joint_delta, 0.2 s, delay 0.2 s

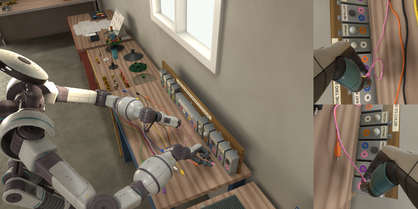R joints 82 59 -66 94 30 -37 -12, 894 -413 84, 61 -49 -62, 65 76 2, 0, tips 21 45 153, 24 72 155, 9 56 79. L joints 81 18 -67 93 2 -74 5, 866 -30 75, 57 54 -62, -70 71 -2, 0, tips 21 -45 153, 24 -73 156, 9 -56 79. Torso joints 461. Base. Camera 375 -1187 1194, 24 76 -61, 93 -35 -7

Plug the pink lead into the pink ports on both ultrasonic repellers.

R579546386459772655232500t502514496i502485495m500500500 L525452468454549606445500t503484495i502515495m500500500 B500500500
